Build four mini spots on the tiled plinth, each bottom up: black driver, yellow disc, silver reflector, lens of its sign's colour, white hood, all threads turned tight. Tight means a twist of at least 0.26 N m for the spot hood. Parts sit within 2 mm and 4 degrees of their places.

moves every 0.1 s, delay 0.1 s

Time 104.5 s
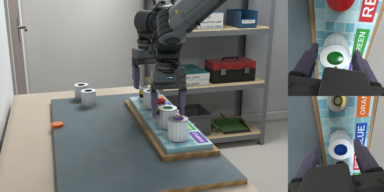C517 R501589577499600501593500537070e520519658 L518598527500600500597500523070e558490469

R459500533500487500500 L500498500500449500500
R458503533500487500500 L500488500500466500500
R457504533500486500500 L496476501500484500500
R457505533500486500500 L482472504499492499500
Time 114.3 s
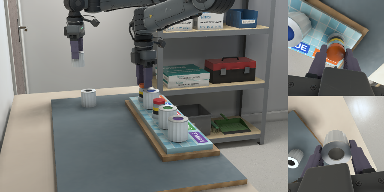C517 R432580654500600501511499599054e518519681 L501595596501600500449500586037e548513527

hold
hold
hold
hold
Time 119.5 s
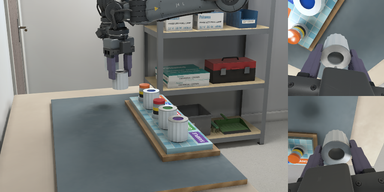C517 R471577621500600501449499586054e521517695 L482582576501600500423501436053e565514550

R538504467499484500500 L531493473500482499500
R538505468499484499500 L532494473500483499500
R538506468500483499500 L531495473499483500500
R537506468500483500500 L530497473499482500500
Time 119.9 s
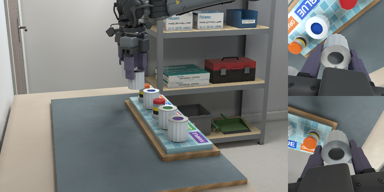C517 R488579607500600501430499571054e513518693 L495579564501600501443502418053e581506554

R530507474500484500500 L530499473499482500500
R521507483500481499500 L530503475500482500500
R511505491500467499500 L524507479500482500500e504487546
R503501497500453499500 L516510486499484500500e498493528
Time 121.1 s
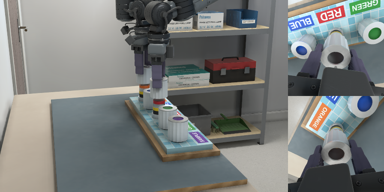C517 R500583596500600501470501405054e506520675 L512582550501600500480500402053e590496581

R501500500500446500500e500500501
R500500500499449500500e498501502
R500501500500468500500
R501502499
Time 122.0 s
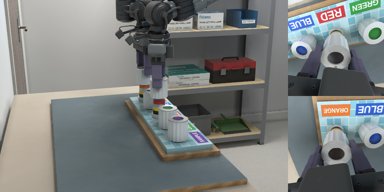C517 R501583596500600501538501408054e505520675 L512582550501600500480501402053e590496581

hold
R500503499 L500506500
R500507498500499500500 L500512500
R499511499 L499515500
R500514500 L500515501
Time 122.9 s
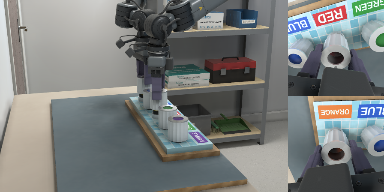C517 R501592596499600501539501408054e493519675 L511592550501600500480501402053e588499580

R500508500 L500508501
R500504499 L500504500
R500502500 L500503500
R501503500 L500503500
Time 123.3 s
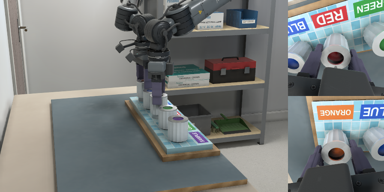C517 R501595596500600501539501408054e489518675 L512596550501600500480501402053e586500580

R500502500
hold
hold
R500501500 L500501500
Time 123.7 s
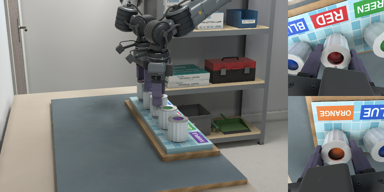C517 R501596596500600501539501408054e489518675 L512596550501600500480501402053e586500580

R500502500500504500500 L500503500500504500500
R500502500500523500500 L500502500500523500500
R500501500500544501500 L500501501500544500500e511500462
R500501500500553500500 L500501501501554500500
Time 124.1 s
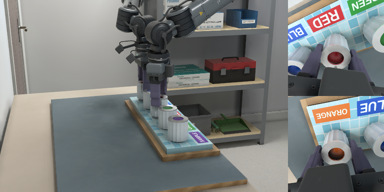C517 R501597596500600501516501401054e490518676 L512597550501600500458501409053e587500577

R500501500500555500500 L500501501501555500500e508499451
R500501500500556500500 L501501501501555500500
R500501500500556500500 L501501501501555500500
R499501500500555500500 L501501501501555500500e494497446
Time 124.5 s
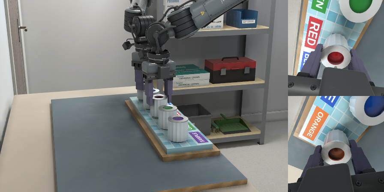C517 R501597596500600501438501421054e499519681 L512597550501600500404501471053e590499556

R499501501499555500500 L501501501501555500500
R499501501499555501500 L501501501500555500500
R499501501500555501500 L501501501500555500500
R499501501500556501500 L501501500501555500500
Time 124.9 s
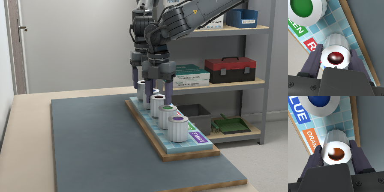C517 R501597596500600501400500503054e507520683 L512597550501600500421501561053e584497527

R499501501500555501500 L501501500501555500500e473491454
R499501501500555501500 L501501500501554500500
R499501501500555501500 L501501500501554500500
R500501501501554501500 L501501500501555500500
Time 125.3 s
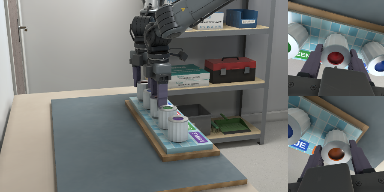C517 R501597596501600500428500569054e511519682 L512597550501600500481501598053e575494513

R500501501501554501500 L501501500501555500500
R500501501501554501500 L501501500501555499500
R500501501501554501500 L501501500501554499500
R500501501501554500500 L501501500501554499500
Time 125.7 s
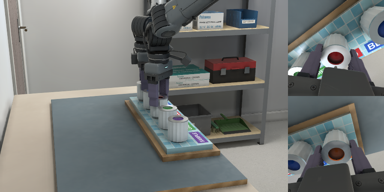C517 R500597596500600500502500600054e517519679 L512597550500600499561500579053e564490501

R500501501501554500500e526495478 L501501500501555499500
R500501501500554500500 L500501500501555499500
R500501501500555500500e528491478 L500501500501555499500
R500501501500555500500e517493487 L500501500501555499500
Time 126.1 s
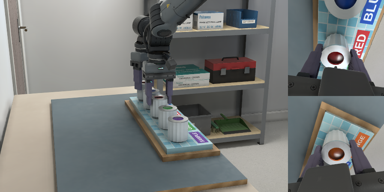C517 R501597596499600501575500566054e528517670 L512597550500600500600500508053e555488495

R500501501500554500500e506497496 L500501500501555499500
R500501501500554500500e501500500 L500501500500554499500
R500501501500554500500e503499499 L500501500500555499500
R500501501500554501500e503499499 L500501500500555499500
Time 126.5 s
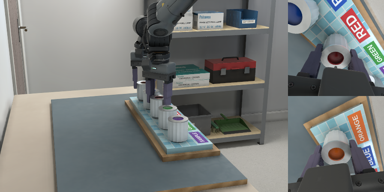C517 R501597596500600501598500479054e532515666 L512597550500600501565500424053e547485491

R500501501500552501510e501500501 L500501500500555499500
R500501501500539501500e500501502 L500501501500555499500
R500501501500524501500e499501502 L500501501500552500511
R500501500500511501500 L500501501500539500500
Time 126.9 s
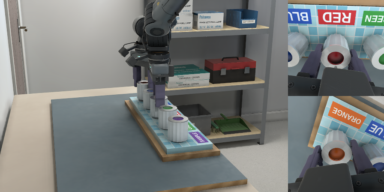C517 R501597596500600501571501429064e533515666 L512597550501600500498500400053e542484490

L500501501500524499500
L500501501500512500500
hold
hold
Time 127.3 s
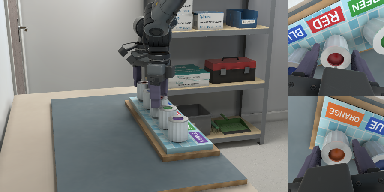C517 R501597596500600501567501425064e533515666 L512597550501600500466500406064e539484489

hold
hold
L500500500
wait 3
R500500500500477500500 L500500500500477499500
R500500500500454499500e475509520 L500500500500453499500
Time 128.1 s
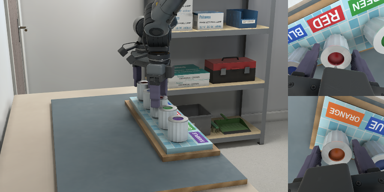C517 R501597596500600501567501426064e533515666 L512597550501600500466500406064e539484489

R499500501500445499500 L500500501500445500500
R499500500500445499500 L500500500499445500500
R501500499500445499500 L500500499499445500500
R500500500500445500500e479504518 L500500500499445500500
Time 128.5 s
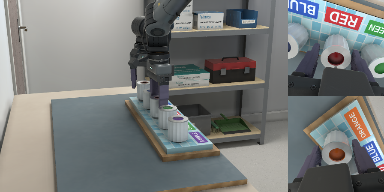C517 R501597596500600501600500492064e522518674 L512597550501600500541500409064e545485491

R500500500499446499500 L500500500500445500500
R500500500500446499500 L500500501500445500500
R500500499500446499500 L500500500499445500500
R500500500500446499500 L500501500499445500500
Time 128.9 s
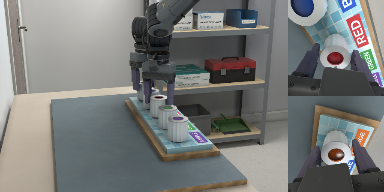C517 R501597596499600501564499576064e512520681 L512597550501600501598499480064e553487494

R500500500500446499500 L500500500500446500500
R500500500500445499500 L500500500500445499500
R500500500500445499500 L499500500499445499500
R500500500500446499500 L500500500499445500500
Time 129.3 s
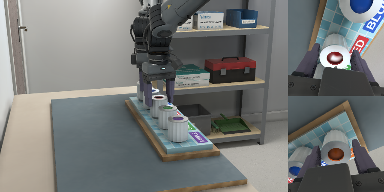C517 R501597596499600501497499600064e508520683 L512597550501600501586499550064e559489498

R500500500500446499500 L501500500499445500500
R500500500500446499500e485500497 L500500500499446500500
R500500500500445499500 L499500500500445500500
R500500500500445499500 L499500500500445500500
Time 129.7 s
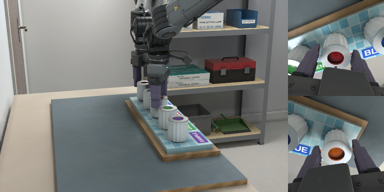C517 R501597596499600501424499565064e502520683 L512597550501600500521500598064e568492505

R501500500500446499500 L501500500499446500500
R500500500500446499500 L500500501499446500500
R500500500501446499500 L499500500499445500500e524508541
R500500499500446500500 L499500500499445500500
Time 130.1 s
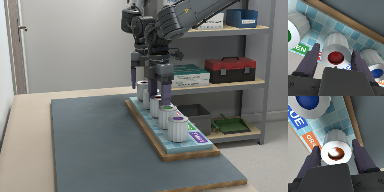C517 R501597596500600500401500487064e495519679 L512597550501600501441500581064e580496520

R500500499500445500500e470493483 L500500500499446500500e519507548
R500500501501445499500 L500500501500446500500
R500500500501446499500 L499500499500446500500e511505551
R501500500500446499500 L500500500499446500500
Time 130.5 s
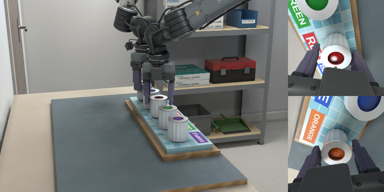C517 R500597596500600501444500417064e483516672 L512597550501600501400501510064e589499542

R500500500500446499500 L499500500499446500500
R500500500500446499500 L499500500499446500500
R500500500500446500500 L500500500499446500500e494500544
R500500500500448500483 L500499500499448500483
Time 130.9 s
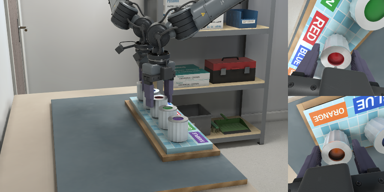C517 R501597596500600501524501403064e470510664 L512598550501600501426501432064e589500565

R500500500500461499500 L500499500499461499500
R499500500500476499500 L499500500499477499500
R500500499500489500500 L499500499499489500500
R501499499500497500500
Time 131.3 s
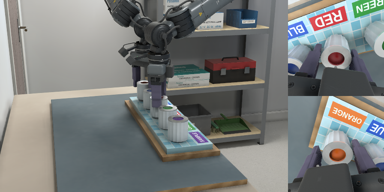C517 R500597596500600501574500433064e463504657 L512597550501600500477501403054e586500579

hold
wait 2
R500500501500500500504
hold
hold
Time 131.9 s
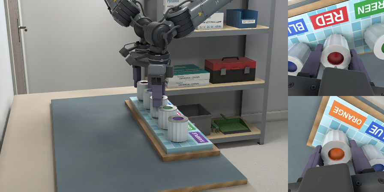C517 R500597596500600500577500436054e462504657 L512597550501600500480501402053e586500580

R500500501500524500500 L500500500500524500500e508500478
R500500501500547500500 L500500500500547500500e513500458
R501500501500555500500 L500500500501554501500e511499452
R501500501500556500500 L500500500501555500500
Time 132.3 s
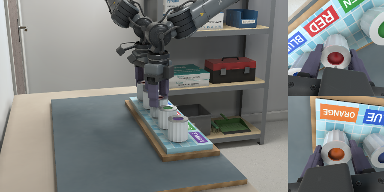C517 R500597596500600500532500405054e468509663 L512597550501600500432501427053e590500565

R501500501500556500500 L500500500501556500500
R501500500500556500500 L500500500501556500500
R501500500500556500500 L500500500501556500500e493497446
R501500500500556500500 L500500500501555500500
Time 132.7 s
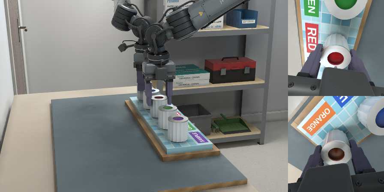C517 R500597596500600500460500408054e477514669 L512597550501600500400501491053e590499549

R501500500500556500500 L500500501501555500500
R500500500500556500500 L500500501501556500500
R500500500500557500500 L500500501501556500500e475492449
R500500500500557500500 L500500501501555500500
